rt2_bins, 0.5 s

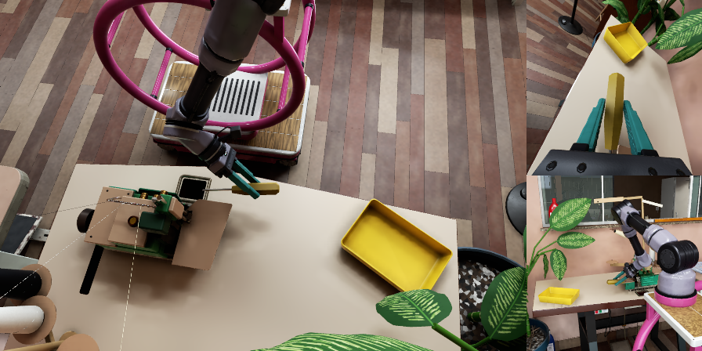R 316 -684 113, 70 -31 -64, 6 -87 49, 33. Camera 440 -978 964, -12 36 -92, 98 17 -6

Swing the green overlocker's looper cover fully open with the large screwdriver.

0 94 118 131 97 125 145 254
